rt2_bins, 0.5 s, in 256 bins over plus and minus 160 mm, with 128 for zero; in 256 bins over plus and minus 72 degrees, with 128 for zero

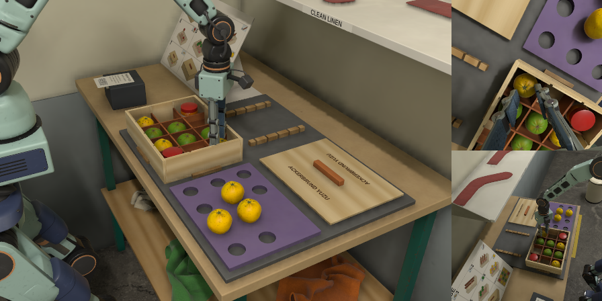R 501 -94 80, 0 0 -100, -71 -71 0, 34. Base. Camera 27 -1028 700, 40 74 -54, 88 -47 0

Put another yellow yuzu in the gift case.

0 124 118 156 127 128 125 179 128 128 128
